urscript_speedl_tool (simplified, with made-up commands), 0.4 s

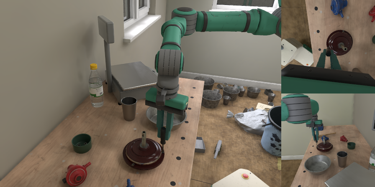R 86 511 599, 0 100 1, -88 0 47, 17. Camera 637, 0 50 87, 100 -1 0

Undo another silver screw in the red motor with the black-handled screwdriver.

speedl(in_tool([-0.008, 0.000, -0.003, 0.00, 0.00, -1.96]), a=5)
rq_move(239)
